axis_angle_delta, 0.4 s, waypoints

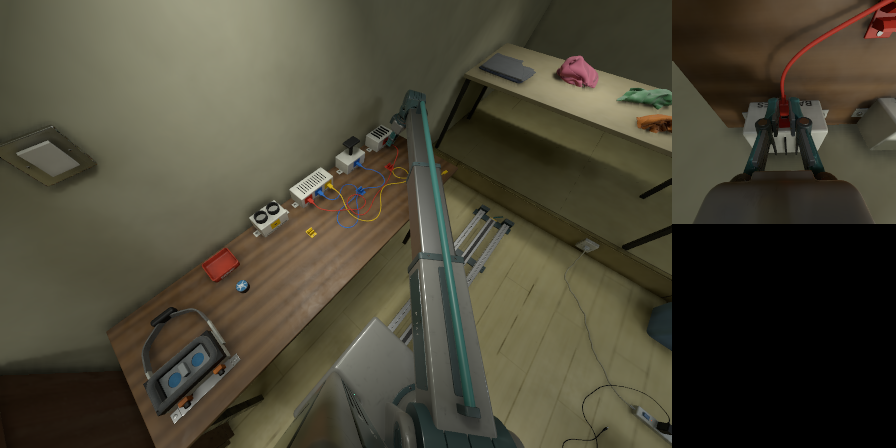R 842 673 50, 0 25 -97, -100 0 0, 12. Base. Camera 4 218 768, 37 37 -85, 70 -71 0

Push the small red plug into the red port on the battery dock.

position: 0.0 1.8 -0.1; gripper: 0.0
base: 0.0 0.0 -0.1
